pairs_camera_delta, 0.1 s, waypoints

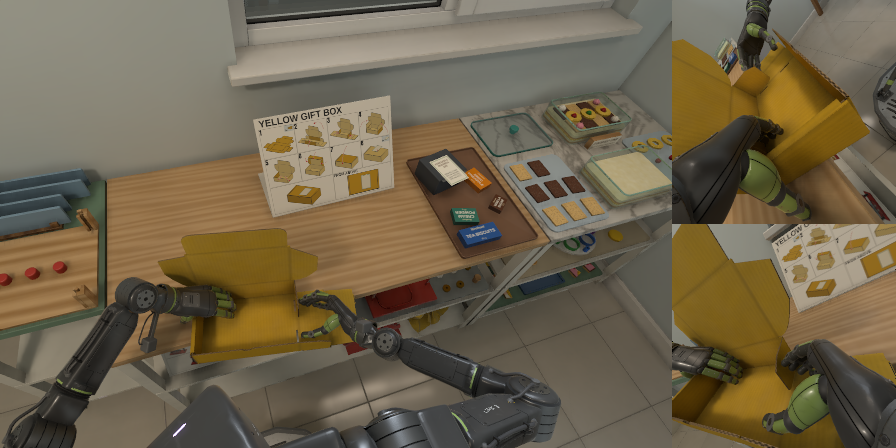R -77 233 964, -93 27 24, -10 -82 56, 72, tips 15 3 124, 20 89 126, 4 91 125, -13 91 121, -28 93 108. L -329 238 986, -10 45 89, -98 11 -16, 96, tips 16 12 123, 21 -106 124, 3 -108 125, -12 -107 122, -29 -105 102. Base. Camera 980, 7 -57 -82

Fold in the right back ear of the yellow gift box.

R: position x=-33 y=-31 z=+22 rotation rx=+0.2 ry=+0.4 rz=-0.4 grip=-1 thumb thumb_x=-1 thumb_y=+0 thumb_z=+0 index index_x=+0 index_y=-1 index_z=+0 middle middle_x=+0 middle_y=+0 middle_z=+0 ring ring_x=+0 ring_y=+0 ring_z=+0 little little_x=+0 little_y=-1 little_z=+0 | L: position x=-1 y=+2 z=+4 rotation rx=-1.1 ry=-1.4 rz=-0.1 grip=-1 thumb thumb_x=+0 thumb_y=+0 thumb_z=+0 index index_x=+0 index_y=+0 index_z=+0 middle middle_x=+1 middle_y=+6 middle_z=+1 ring ring_x=+0 ring_y=+0 ring_z=+0 little little_x=-3 little_y=-1 little_z=-1 | base forward=+0 left=+0 turn_left=+0.0
